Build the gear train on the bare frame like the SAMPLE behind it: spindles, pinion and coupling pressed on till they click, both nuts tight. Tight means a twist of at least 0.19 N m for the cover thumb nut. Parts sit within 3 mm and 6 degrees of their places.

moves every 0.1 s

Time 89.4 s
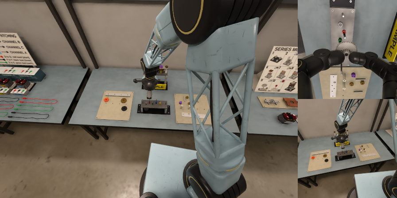C555 R503678386500600507506493600006t500483658i530595676m500512660r470594676e528520312

R500500500
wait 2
R500500500
hold
R500506500
R500515500
R499524500
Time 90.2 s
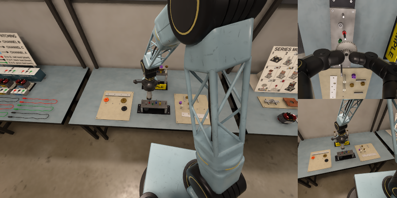C555 R503681386500600507506493600006t500483658i530595676m500512660r470594676e527521314

R499528501
R500526500
R500520500
R500515500
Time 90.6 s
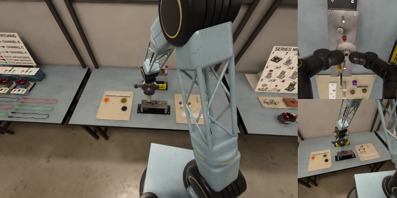C555 R503692386500600507506493600006t500483658i530595676m500512660r470594676e524527321

R501513499
R501515500
R500520500
R500522500
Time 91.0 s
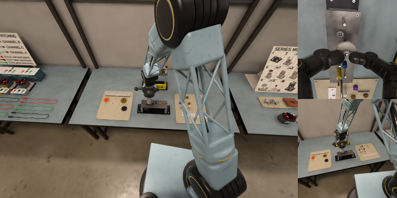C555 R503699386500600507506493600006t500483658i530595676m500512660r470594676e522531326

R500519500
R500513500
R500506500
hold
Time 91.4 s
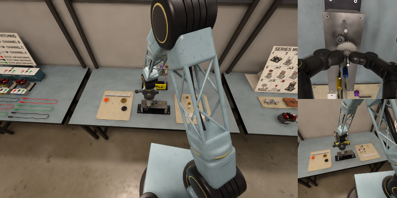C555 R503705386500600507506493600006t500483658i530595676m500513660r470594676e520534330

hold
Rt500504498i500499501m500494497
R500501500t500502499i500499500m500498499
Rt500499500i500500499m500501500
Ri500501500
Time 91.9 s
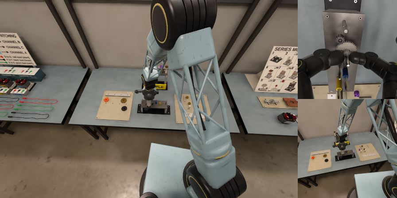C555 R503705386500600507506493600007t500483658i530594676m500513660r470594676e520534330

Rt500498500i500501500m500501500
Rt500497500i500507497m500504500r500507497
Rt500496500i500516491m500505500r500516491
R501492500t500497500i500517491r500517491
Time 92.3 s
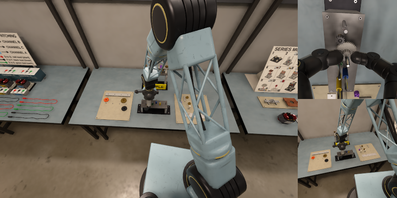C555 R503706386500600507506493600012t500481658i530601673m500516660r470600674e520534330

R501480500i500516490r500516490
R495472501i500514490r500514491
R486469502i500511491r500513491
R471476506i500508493r500509493
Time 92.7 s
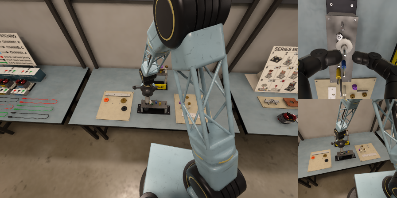C555 R500695387500600507506493600016t500479658i530620661m500518660r470620661e522529323

R456486510r500504496
R447496512i500502498r500502498
R445502512r500502498
R446505512r500504496
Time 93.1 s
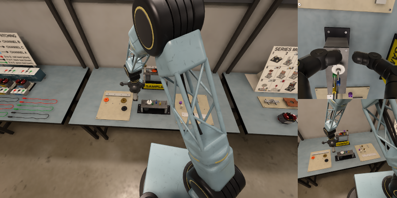C555 R476692392501600507506493600016t500479658i530624657m500518660r470622660e511532322

R447507512i500501500
R447509512
R447511511r500504496
R447513511r500505496
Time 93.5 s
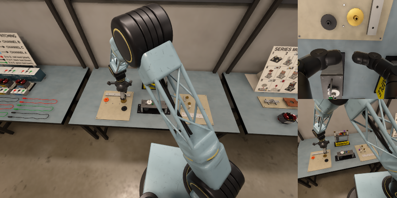C555 R453696397501600506506494600016t500479658i530625657m500518660r470622660e498543325

R447514512
R448515512r500503497
R449516511
R449518511
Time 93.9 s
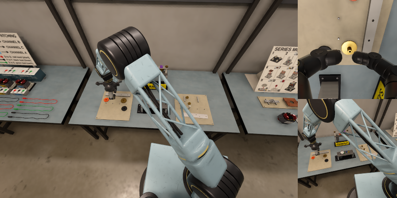C555 R430703402501600506506494600016t500479658i530625657m500518660r470625657e485557328

R450520511
R451523511
R454526511
R466527508
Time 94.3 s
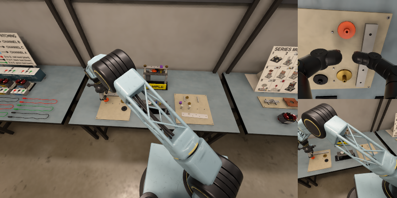C555 R409713407501600506506494600016t500479658i530625657m500518660r470625657e473576331

R481526504
R493516502501500501500
R499506501
hold
